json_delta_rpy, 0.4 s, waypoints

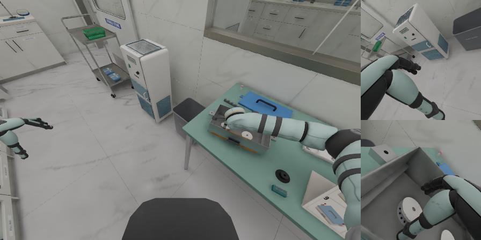R 544 -255 39, 6 2 -100, 86 -50 5, 81, tips 13 -11 103, 17 89 104, 3 89 105. L 321 441 251, 0 0 -100, -100 0 0, 81, tips 13 10 103, 18 -89 104, 3 -90 105. Base. Head 0 44. Camera 140 1 579, 62 0 -78, 0 -100 0

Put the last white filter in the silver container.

{"right": {"position": {"x": 2.1, "y": -5.4, "z": -0.7}, "rotation": {"roll": -0.9, "pitch": 4.0, "yaw": 0.0}, "grip": 0.71, "thumb": {"thumb_x": 0.1, "thumb_y": 16.4, "thumb_z": 1.3}, "index": {"index_x": 0.0, "index_y": -18.1, "index_z": 1.1}, "middle": {"middle_x": 0.0, "middle_y": -13.1, "middle_z": 0.0}}, "left": {"position": {"x": 0.0, "y": 0.1, "z": -0.1}}, "base": {"forward": 0.0, "left": 0.2, "turn_left": 0.0}}
